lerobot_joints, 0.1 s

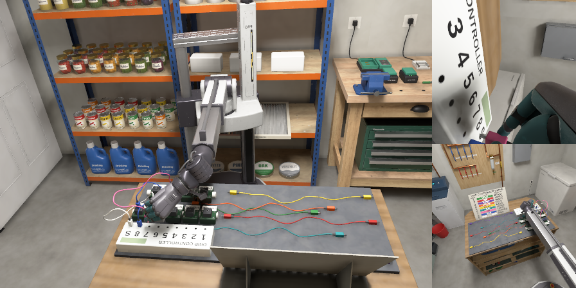R joints 10 94 305 -56 -64 3, 871 -315 104, -29 -76 -58, 94 -35 0, 0, tips 17 40 121, 16 62 122, 7 32 69, -8 29 64, -17 31 56. Torso joints 555. Base. Camera 1762 -112 925, -84 4 -54, 9 99 -7
{"j1.pos": 9.7, "j2.pos": 94.2, "j3.pos": 304.7, "j4.pos": -56.3, "j5.pos": -64.3, "j6.pos": 3.2, "grip.pos": 0, "thumb_x.pos": 17.0, "thumb_y.pos": 40.1, "thumb_z.pos": 120.6, "index_x.pos": 15.8, "index_y.pos": 61.8, "index_z.pos": 122.0, "middle_x.pos": 6.6, "middle_y.pos": 32.0, "middle_z.pos": 69.2, "ring_x.pos": -7.5, "ring_y.pos": 28.7, "ring_z.pos": 63.6, "little_x.pos": -16.7, "little_y.pos": 31.2, "little_z.pos": 56.0, "t1.pos": 555.3, "forward.pos": 0.0, "left.pos": 0.0, "turn_left.pos": 0.0}

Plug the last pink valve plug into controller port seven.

{"j1.pos": 9.7, "j2.pos": 93.5, "j3.pos": 302.5, "j4.pos": -56.4, "j5.pos": -63.9, "j6.pos": 3.8, "grip.pos": 1, "thumb_x.pos": 19.9, "thumb_y.pos": 61.2, "thumb_z.pos": 110.1, "index_x.pos": 19.9, "index_y.pos": 38.4, "index_z.pos": 113.5, "middle_x.pos": 6.6, "middle_y.pos": 32.0, "middle_z.pos": 69.4, "ring_x.pos": -8.1, "ring_y.pos": 29.1, "ring_z.pos": 63.0, "little_x.pos": -16.2, "little_y.pos": 31.2, "little_z.pos": 56.5, "t1.pos": 555.3, "forward.pos": -0.1, "left.pos": -0.2, "turn_left.pos": 0.0}
